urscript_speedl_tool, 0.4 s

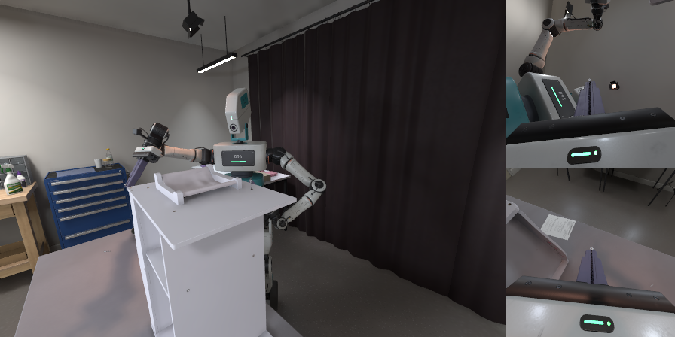R -490 227 791, -31 77 -56, -83 8 56, 2. L -20 314 1054, -55 -82 16, 35 -41 -84, 2. Base. Camera 703, -1 22 98, 100 3 0

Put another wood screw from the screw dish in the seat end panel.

speedl(in_tool([0.178, -0.231, -0.032, 0.09, 0.59, -0.20]), a=5) # right
rq_move(255) # right
speedl(in_tool([0.000, 0.000, 0.000, 0.00, 0.00, 0.00]), a=5) # left
rq_move(255) # left
set_base([0.000, 0.000, 0.000])
